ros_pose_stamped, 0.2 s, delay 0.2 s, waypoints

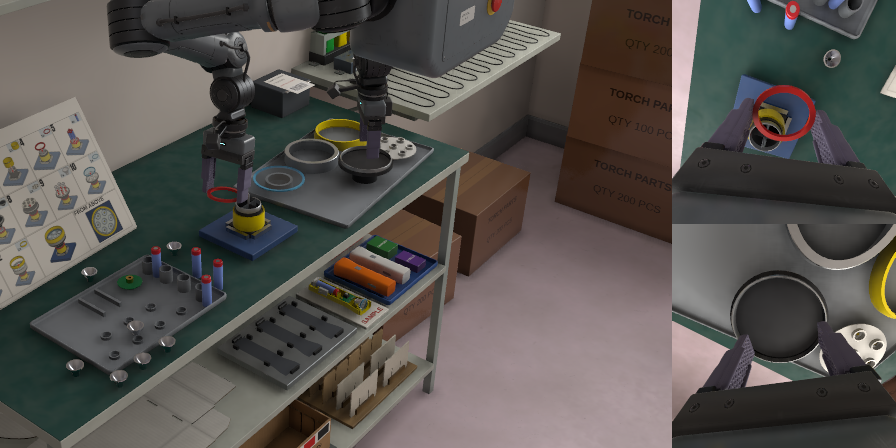R 276 -272 89, -1 0 -100, 69 -72 -1, 78. L 344 162 134, -2 16 -99, 99 14 0, 71. Base. Camera -791 1467 1125, 47 -71 -53, -82 -57 4
right_pose: {position: {x: 0.2762, y: -0.2716, z: 0.0892}, orientation: {x: -0.928, y: -0.373, z: 0.004, w: 0.002}}
right_gripper: {position: 0.0781}
left_pose: {position: {x: 0.3444, y: 0.1620, z: 0.1340}, orientation: {x: -0.652, y: -0.754, z: -0.052, w: 0.060}}
left_gripper: {position: 0.0706}
base: {forward: 0.0000, left: 0.0000, turn_left: 0.000}

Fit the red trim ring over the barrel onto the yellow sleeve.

right_pose: {position: {x: 0.2761, y: -0.2712, z: 0.0896}, orientation: {x: -0.928, y: -0.373, z: 0.004, w: 0.002}}
left_pose: {position: {x: 0.3369, y: 0.1177, z: 0.1339}, orientation: {x: -0.665, y: -0.744, z: -0.044, w: 0.053}}
left_gripper: {position: 0.0667}
base: {forward: -0.0003, left: -0.0001, turn_left: 0.000}
